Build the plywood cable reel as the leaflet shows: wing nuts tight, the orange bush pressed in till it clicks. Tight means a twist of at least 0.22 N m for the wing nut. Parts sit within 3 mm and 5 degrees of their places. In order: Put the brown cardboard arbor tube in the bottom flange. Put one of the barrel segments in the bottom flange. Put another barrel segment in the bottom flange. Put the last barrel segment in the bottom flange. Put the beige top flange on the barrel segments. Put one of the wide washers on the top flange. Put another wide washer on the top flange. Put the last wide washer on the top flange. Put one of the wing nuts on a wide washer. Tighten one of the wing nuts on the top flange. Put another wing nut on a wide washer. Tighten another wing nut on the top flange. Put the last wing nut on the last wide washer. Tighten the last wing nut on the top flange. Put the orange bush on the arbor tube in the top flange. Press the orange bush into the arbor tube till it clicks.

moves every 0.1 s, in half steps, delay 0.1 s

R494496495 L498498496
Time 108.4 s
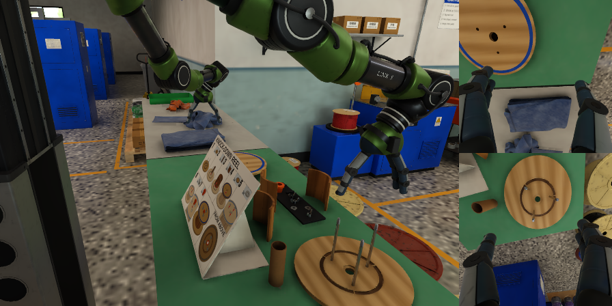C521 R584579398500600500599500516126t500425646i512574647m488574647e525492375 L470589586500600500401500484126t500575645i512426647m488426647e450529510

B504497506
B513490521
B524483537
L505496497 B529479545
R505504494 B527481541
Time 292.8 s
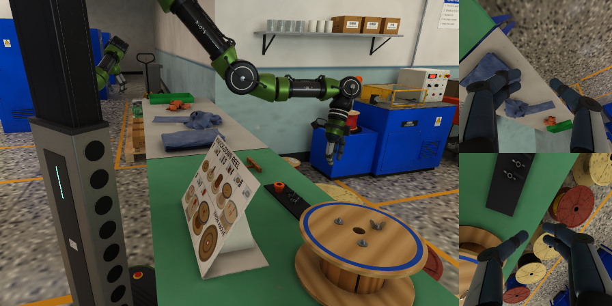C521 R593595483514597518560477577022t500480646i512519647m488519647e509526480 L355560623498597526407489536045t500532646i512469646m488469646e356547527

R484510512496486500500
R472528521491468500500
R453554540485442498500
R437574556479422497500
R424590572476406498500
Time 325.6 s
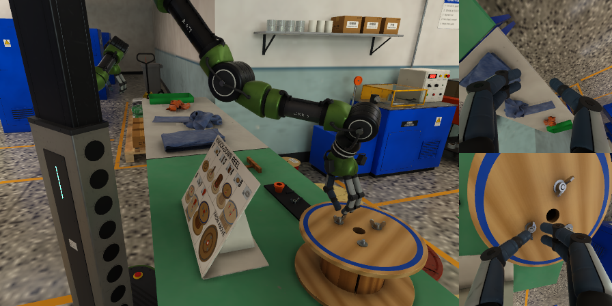C521 R578602416515597481555476420015t500484646i512516646m488515647e503526450 L355560623499597526407489536045t500532646i512469646m488469646e356547527

R487498502501342503500
R488498500499342502500
R487498499498342504500
R489498496496342503500
R489498494496342503500
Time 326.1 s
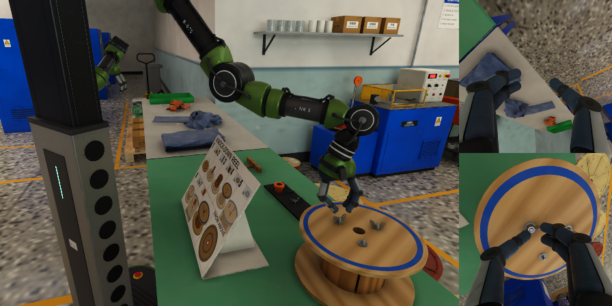C521 R577602417524597503596476513015t500484646i512516646m488515647e503527452 L355560623498597526407489536045t500532646i512469646m488469646e356547527

R492500493497342501500
R492510493497342501500
R493524492497358501500
R493530496497438501500
R495532502499534502500
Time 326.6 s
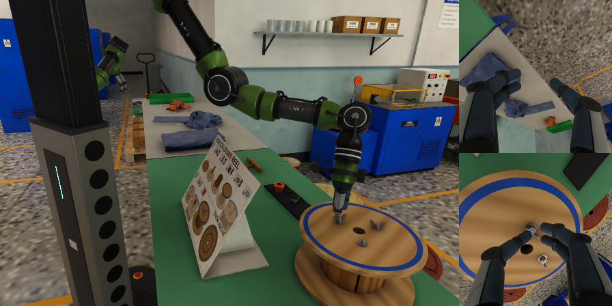C521 R576604416509597522536476590012t500486645i512516646m488515647e499530454 L354560623499597526407489536045t500532646i512469646m488469646e356547527

R497522505500606500500t500498500
R500512509500642500500t500499500
R500502509500652500500
R499498506502656501500
R500498504502656501500t500501500
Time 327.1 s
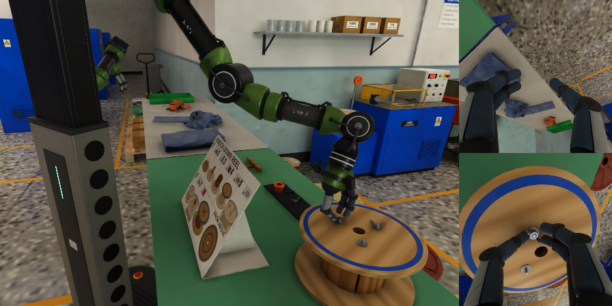C521 R576608417522597510587476542017t500482646i512516646m488516647e503528453 L355560623498597526407489536045t500532646i512469646m488469646e356547527

R501498503504656502500
R504498502504656502500t500502500
R504498500504658502500
R503498499504658502500t500502499
R502498496502658501500t500502499
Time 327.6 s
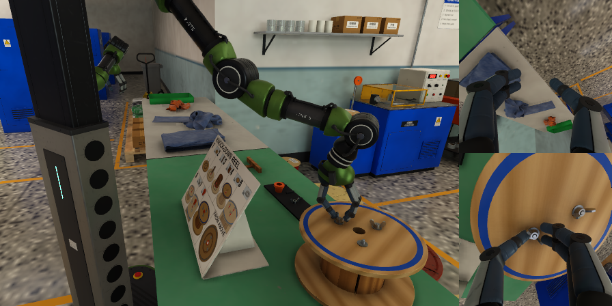C521 R578608417519597486578476442016t500482646i512516646m488516647e506524450 L354560623499597526407489536045t500532646i512469646m488469646e356547527

R502498496502658501500t500502499
R500498496503658499500
R499496493503658499500
R498496495504648497500t500502499
R497496496504608497500t500503499
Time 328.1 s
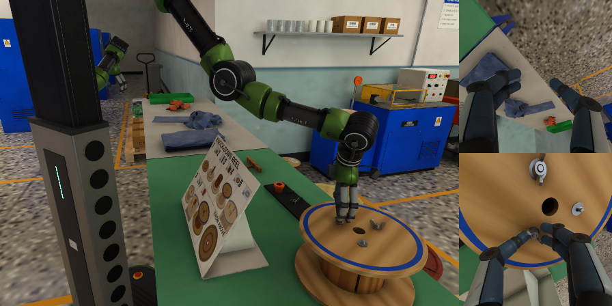C521 R578608416496597477483476404016t500483646i512516646m488516647e504526449 L355560623498597526407489536045t500532646i512469646m488469646e356547527

hold
R496498500501526498500m500498499
hold
hold
Rt500502500m500497499
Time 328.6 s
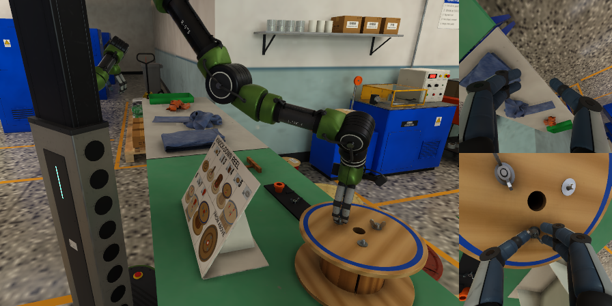C521 R578608415489598481449478417016t500483645i512516646m488517647e501528450 L355560623498597526407489536045t500532646i512469646m488469646e356547527

hold
R496498498500506500500
R496500498499520502500
R497500496499534502500m500496499
R497500496499542502500
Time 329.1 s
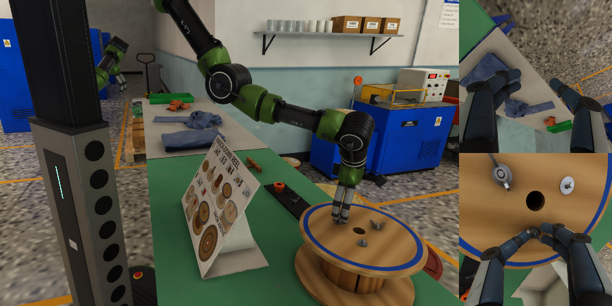C521 R578608415487597481445477420016t500484646i512516646m488516647e501528450 L355560623499597526407489536045t500532646i512469646m488469646e356547527

R497498496500544500500
R497498496500544500500
R497498496501544498500m500496499
R495498497500544500500
R495500497498546499500
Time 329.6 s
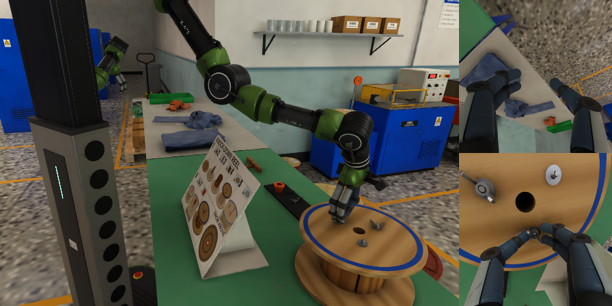C521 R578608415482597486423477440016t500483646i512516646m488516647e500528450 L355560623498597526407489536045t500532646i512469646m488469646e356547527

R495500497498546499500t500502499
R496500498498538499500
hold
R496498498500512500500m500495498
hold
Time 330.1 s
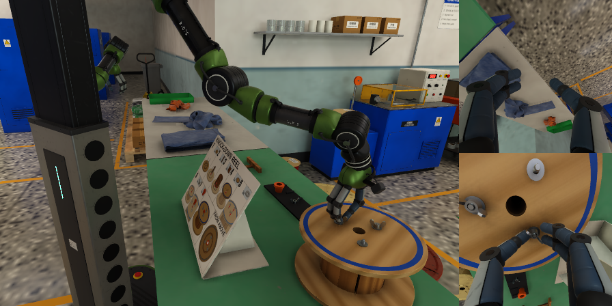C521 R578608415479597491411477461016t500483646i512516646m488516647e499530451 L354560623499597526407489536045t500532646i512469646m488469646e356547527

hold
Rt500503499
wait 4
R496500498t500504499
hold
hold
Rt500502499i500496500m500498499
Rt500501500m500499500
Rt500500501i500495500
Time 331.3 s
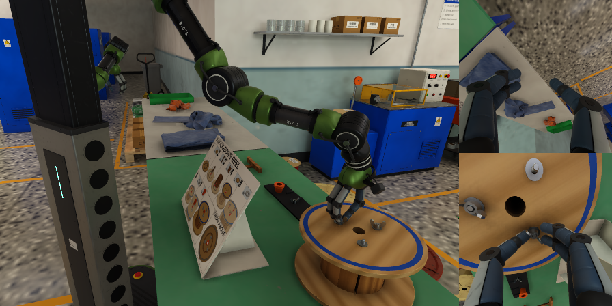C521 R578608415479597491410477462016t500483645i512515646m488516647e499530451 L355560624499597526407489536045t500532646i512469646m488469646e356547527

Rt500500501i500495500m500499500
Ri500495500
Rt500501499i500495500
Ri500495500
Rt500505498i500499499m500497499
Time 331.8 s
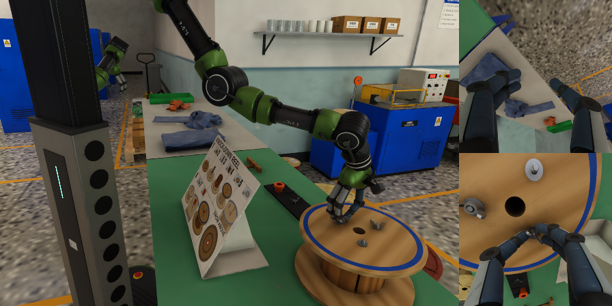C521 R578608414479597491410477462014t500482646i512508647m488516647e499530451 L355560623498597526407489536045t500532646i512469646m488469646e356547527

Rt500511496i500495497m500493497
Rt500517494i500492496m500488496
Rt500517493i500491496m500487495
R496496498500504500500m500487495
R495496497500508500500m500486495
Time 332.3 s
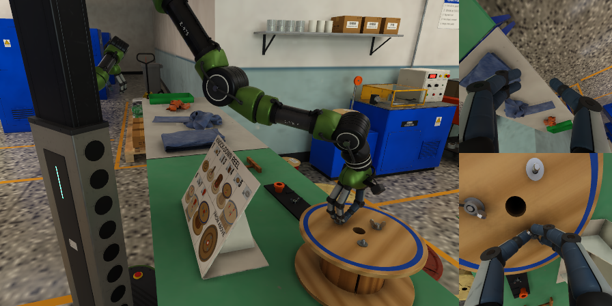C521 R578609415479597491410477462005t500486645i512500643m488515646e499530451 L355560623498597526407489536045t500532646i512469646m488469646e356547527

R495494497500512500500
R495496497500512500500
hold
R495496497498506499500
hold
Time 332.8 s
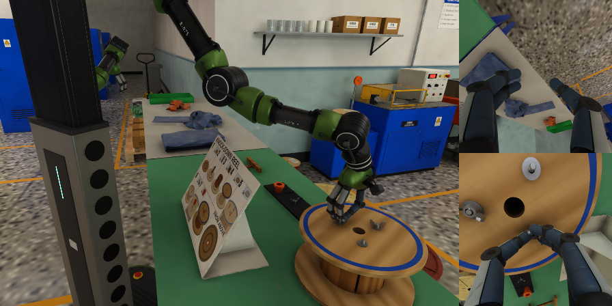C521 R578609415478597493408477467004t500486644i512499643m488515646e499530451 L355560623498597526407489536045t500532646i512469646m488469646e356547527

hold
hold
R496496498500508500500
R495496497501512498500
R495496497501518498500
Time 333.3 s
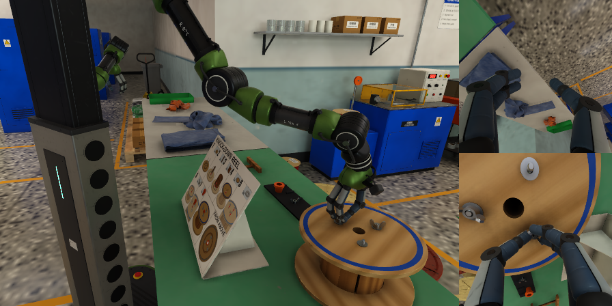C521 R578609414478597493408477470004t500486644i512499643m488515646e498530452 L355560623498597526407489536045t500532646i512469646m488469646e356547527

R495496497500518500500
R495496497500514500500
hold
hold
Rt500513495i500496498
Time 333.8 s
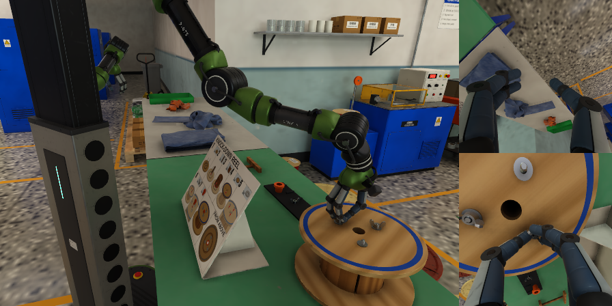C521 R577609414478597495405477477004t500486644i512499643m488515646e498530452 L355560623498597526407489536045t500532646i512469646m488469646e356547527

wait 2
R496496498498508499500
R496496498498514499500
R495496497498518499500
R495496497500518500500
R495496497500514500500
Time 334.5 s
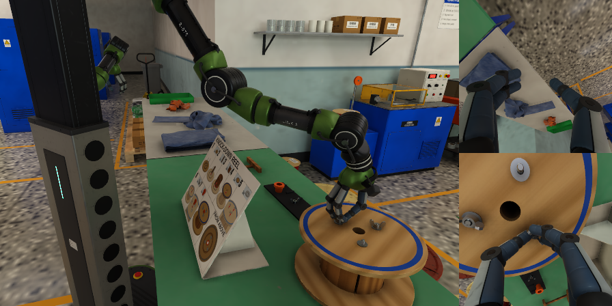C521 R577609414478597496404478483004t500486645i512499643m488515646e498531452 L355560623498597526407489536045t500532646i512469646m488469646e356547527

hold
hold
hold
hold
R496496498500510500500
R495496497500518500500t500513495m500485494
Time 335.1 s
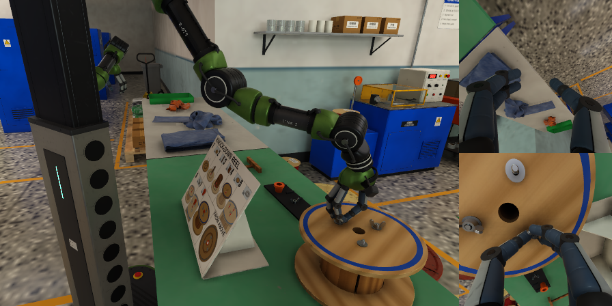C521 R577609414478597497403478488004t500486645i512499643m488515646e497531452 L355560623498597526407489536045t500532646i512469646m488469646e356547527

R495496497500524500500
R495496497498524499500
R495496497498518499500
hold
R496496498500506500500
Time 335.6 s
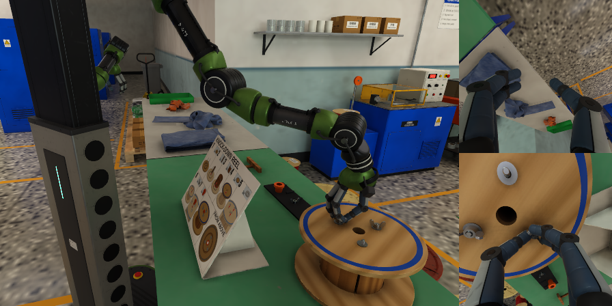C521 R577609414478597500403478500004t500485645i512498643m488515646e497531452 L355560623498597526407489536045t500532646i512469646m488469646e356547527

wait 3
Rt500507498i500498499m500492497
Rt500499500i500499500m500499500
Rt500499500i500502500m500501500
Rt500498500i500503500m500503500
Rt500497500i500505500m500504500
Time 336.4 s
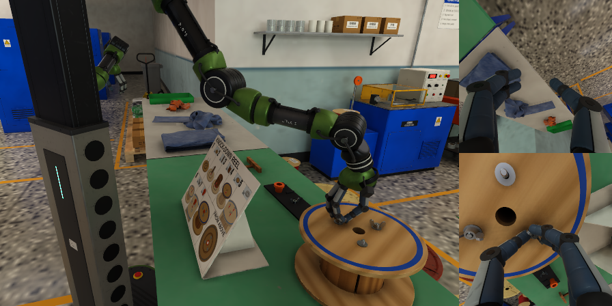C521 R577608414478597500403478501007t500483645i512499643m488516647e497531452 L355560623499597526407489536045t500532646i512469646m488469646e356547527

Rt500496500i500511502m500505500
Rt500495500i500515503
Rt500496500i500514503m500500499
Rt500499500i500510502m500498500
Rt500502500m500498500
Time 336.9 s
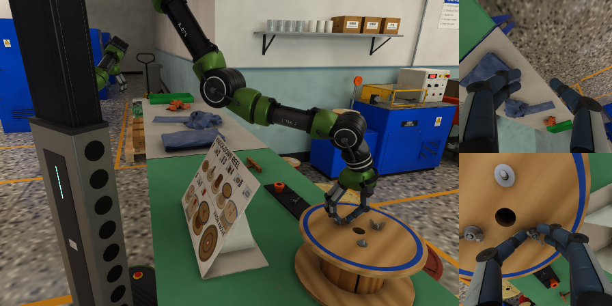C521 R577608414477597500403477502022t500478645i512513645m488521647e497531452 L355560623499597526407489536045t500532646i512469646m488469646e356547527

R497490501500496500500i500503501
R497478501500488500500
R497460501500480500500
R497442501500474500500
R498434499500474500500
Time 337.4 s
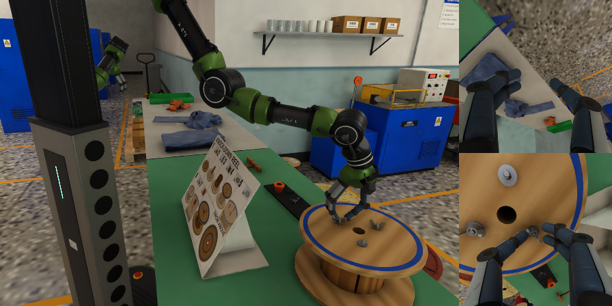C521 R577606414477597499403477497022t500480645i512518647m488519647e497532453 L355560623498597526407489536045t500532646i512469646m488469646e356547527

R497438501
R497452501
hold
hold
R498494499
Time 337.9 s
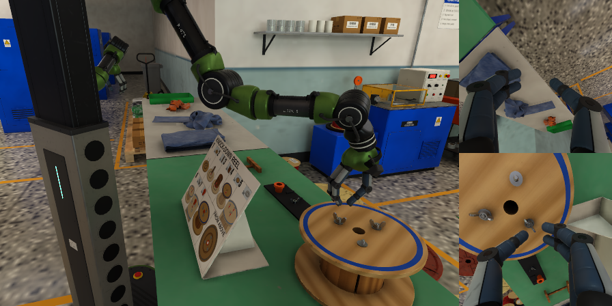C521 R577595414478597496404478486022t500480645i512518647m488519647e496532453 L354560623499597526407489536045t500532646i512469646m488469646e356547527

hold
hold
B500499499
B497493489
B492483472
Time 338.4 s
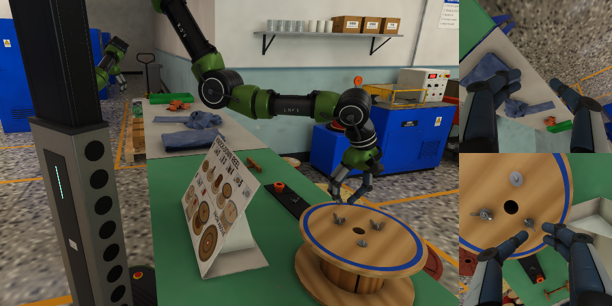C521 R577595414478597496404477486022t500480645i512518647m488519647e496532453 L355560623499597526407489536045t500532646i512469646m488469646e356547527

B489474458
B488473456
B491478465
B495489483
hold
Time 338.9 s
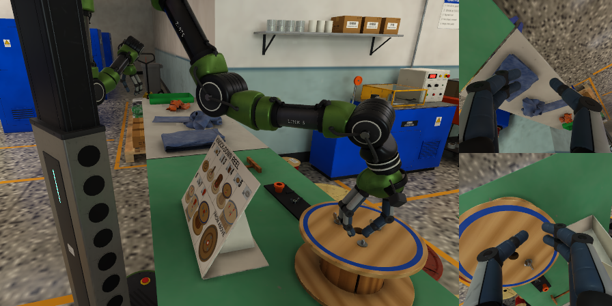C521 R573596378477597500403477499022t500480645i512518647m488519647e497532429 L380559615502597526413488548045t500532646i512469646m488469646e368547521

hold
hold
hold
hold
hold
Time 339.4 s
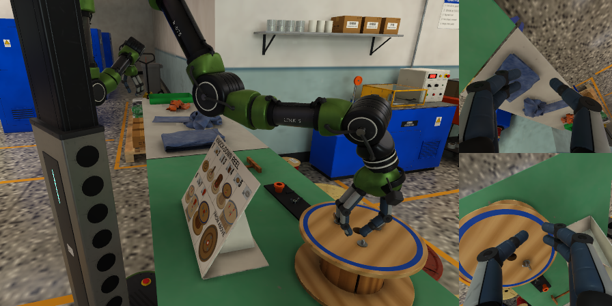C521 R571593380478597499403478500022t500480645i512518647m488519647e496532428 L379561618502597525413490548045t500532646i512469646m488469646e368547521

hold
hold
hold
hold
hold
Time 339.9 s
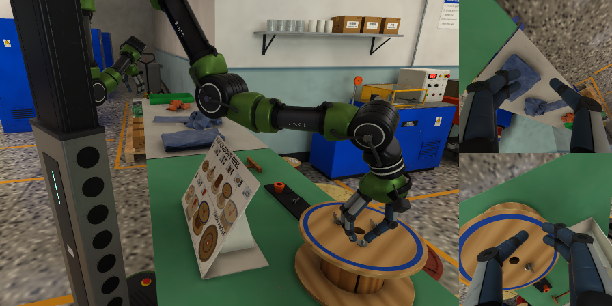C521 R572595378477597500403477499022t500480645i512518647m488519647e497532428 L380560616502597526413489549045t500532646i512469646m488469646e368547521

hold
hold
R498504523503490499500
R494506555505476498500
R489510601508458495500
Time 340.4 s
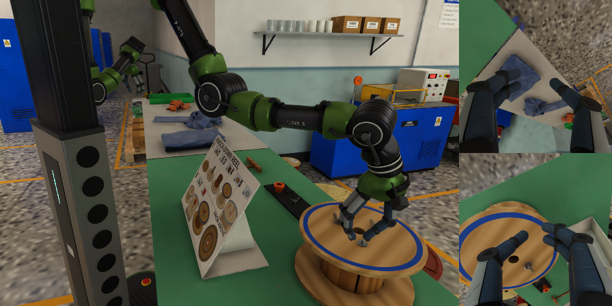C521 R572595379477597500403477498022t500480645i512518647m488519647e496532428 L380560616502597526413489549045t500532646i512469646m488469646e368547521

R487512634512444492500 L494502504
R486516660514432491500
R486520670514426491500
R486522675514424491500
R486522677514424491500
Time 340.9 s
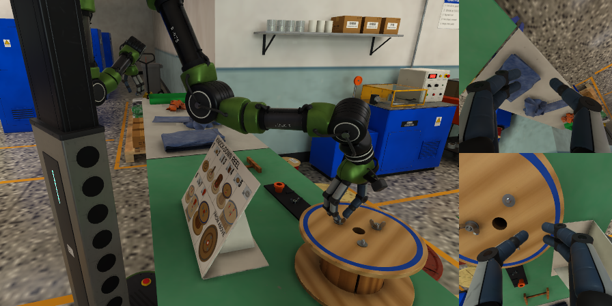C521 R570598405482598499410483461022t500480645i512518647m488519647e488539439 L380560616502597525413489549045t500532646i512469646m488469646e368547521

R486520677514422491500
R486520677512422490500
R485520678512422492500
R485522678510422491500
R485524678510422491500
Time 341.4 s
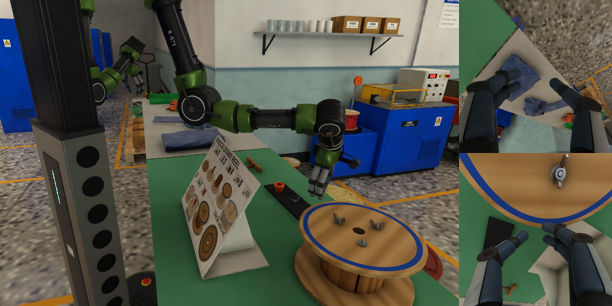C521 R568603440490599499443493418022t500480645i512518647m488519647e481543450 L380560616502597526413489549045t500532646i512469646m488469646e368547521

R486528677508422490500
R486536675508424490500
R489548669505426491500
R490574655505432491500
R491596634503442493500
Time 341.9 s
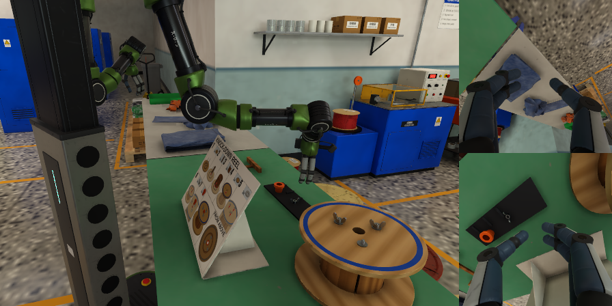C521 R566609476496600499492499400022t500480645i512518647m488519647e481543458 L380560616502597526413489549045t500532646i512469646m488469646e368547521

R491606595502460494500
R494600555501476496500
R495572524
R497542507
R497518501
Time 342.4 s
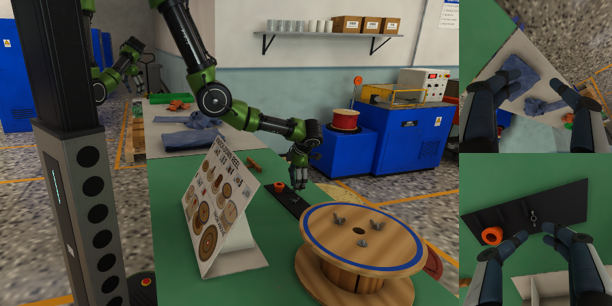C521 R565628495499600500520500402022t500480645i512518647m488519647e490540463 L380560616502597525413489549045t500532646i512469646m488469646e368547521

hold
hold
hold
hold
hold
hold
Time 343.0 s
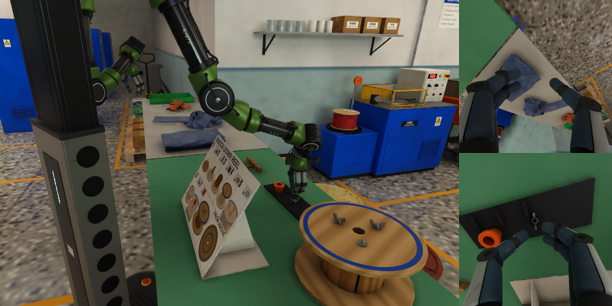C521 R565631495500600500521500402022t500480645i512518647m488519647e491540464 L380560616502597525413489549045t500532646i512469646m488469646e368547521

R500498500
hold
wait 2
R496518499
R494538500
R496554500
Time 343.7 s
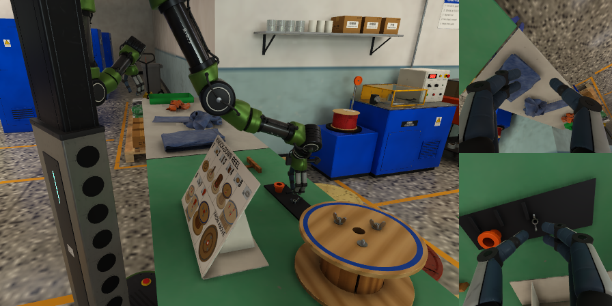C521 R565633495500600500521500402022t500480645i512518647m488519647e493539464 L380560616502597526413489549045t500532646i512469646m488469646e368547521

R496554500501498498500
R498538499
hold
R498506499
hold
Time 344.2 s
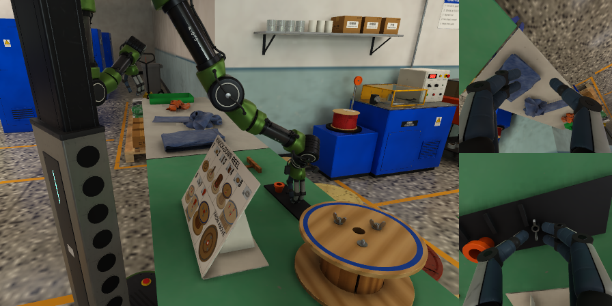C521 R565641495500600500521500402022t500480645i512518647m488519647e498536465 L380560616502597526413489549045t500532646i512469646m488469646e368547521

hold
hold
Rt500505500i500495500m500495500
hold
Rt500505500i500495500m500495500
Rt500505500i500495500m500494500
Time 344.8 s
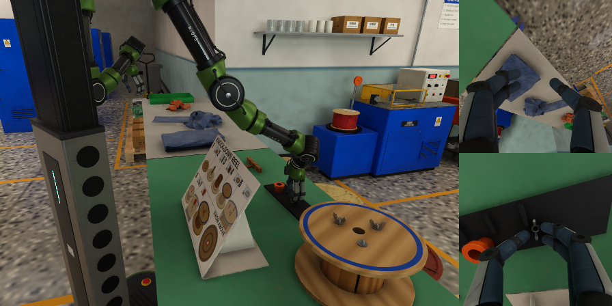C521 R565641495500600500521500402016t500483645i512516647m488516647e498536465 L380560616502597526413489549045t500532646i512469646m488469646e368547521

Rt500505500i500495500m500495500
Rt500505500i500495500m500494500
Rt500505500i500494500m500494500
Rt500505500i500494500m500494500
Rt500503500i500498500m500498500
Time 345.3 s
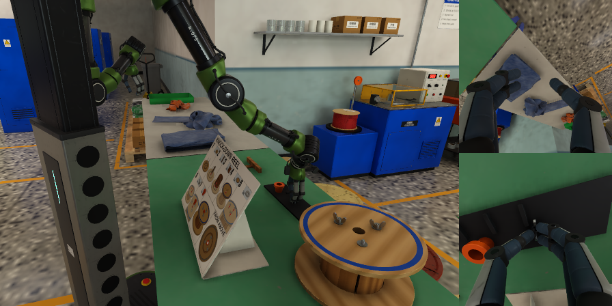C521 R565641495500600500521500402002t500490646i512509647m488509647e498536465 L380560616502597526413489549045t500532646i512469646m488469646e368547521

Rt500503498i500498498m500497498
R498494499t500506497i500496497m500495497
R498482499
R498460499t500504498i500497499
R497436497i500498500
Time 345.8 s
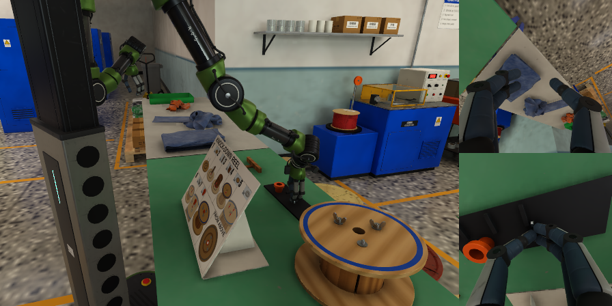C521 R565640495501600500521500402000t500494644i512505645m488505646e497537465 L380560616502597525413489549045t500532646i512469646m488469646e368547521

R501404487500488500500t500501500i500499500m500499500
R503374471500470500500i500498500m500498500
R509362450500444496500t500502499i500498499
R512372423499418487500t500503499i500497499m500497499
R514400409496404473500t500504499i500497499m500497499
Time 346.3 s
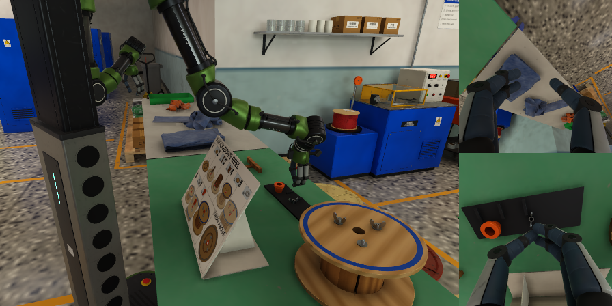C521 R566621492502600501534500406000t500494644i512505646m488504646e489541462 L380560616502597526413489549045t500532646i512469646m488469646e368547521

R513432404493400452500t500504499
R511454406484400440500t500501500i500499500m500499500
R509470405474400439500
R511474404461398446500
R515478399449396461500
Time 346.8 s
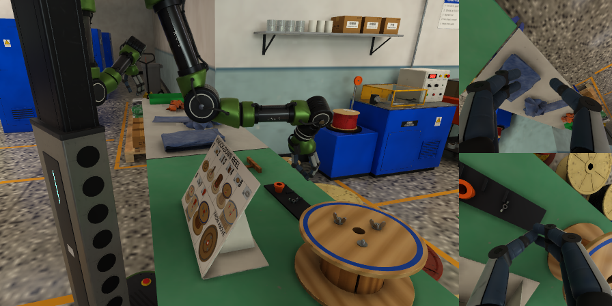C521 R570607473532595504582475448000t500495645i512505646m488504646e480544458 L380560616502597526413489549045t500532646i512469646m488469646e368547521

R519478396440394477500
R522480393435394496500
R524480393439394515500
R523478395444394534500
R524476398455396549500
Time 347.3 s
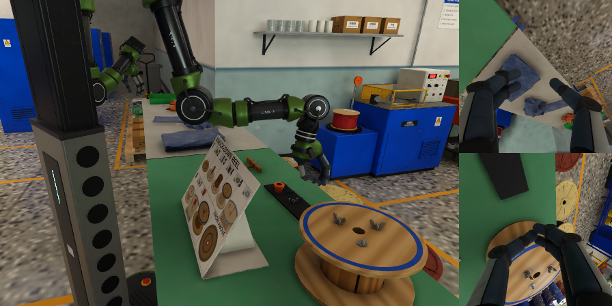C521 R574602453545589500586457527000t500495645i512505646m488504646e478544457 L380560616502597525413489549045t500532646i512469646m488469646e368547521

R525478402469398563500
R524478404479398565500
R524478400486394554500
R521476395489386539500
R522476388494380521500
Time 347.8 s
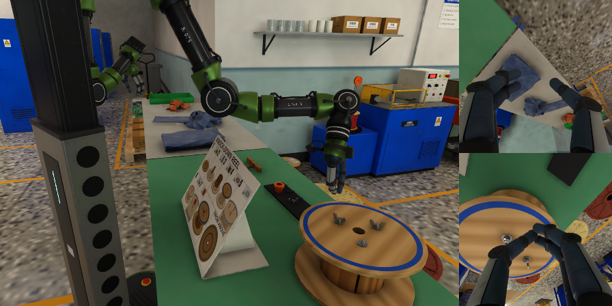C521 R579599433510600501551494586000t500495645i512505646m488504646e496537454 L380560616502597526413489549045t500532646i512469646m488469646e368547521

R520476388496378509500
R518478387497378501500
R518484391496382499500
R521490395497386497500
R519506407498398495500
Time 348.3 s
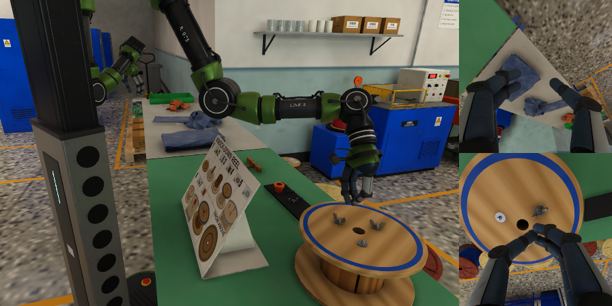C521 R583595411498600502471498596000t500495645i512505646m488504646e495538447 L380560616502597526413489549045t500532646i512469646m488469646e368547521

R517526423498418495500
R510534446498444495500
R505530470500468496500
R501518487
hold
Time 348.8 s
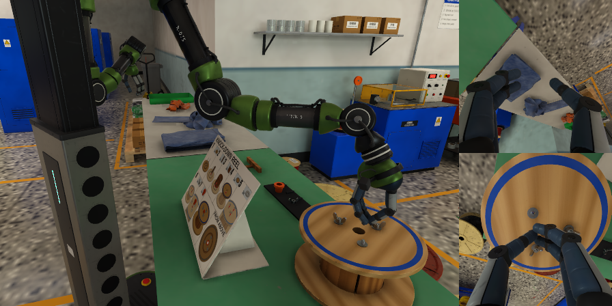C521 R586599397499600500426499567000t500495645i512505646m488504646e494537441 L380560616502597526413489549045t500532646i512469646m488469646e368547521

hold
hold
hold
R495486513498514499500t500500499i500500499m500500499
R491478529498532499500t500494500i500506500m500506500
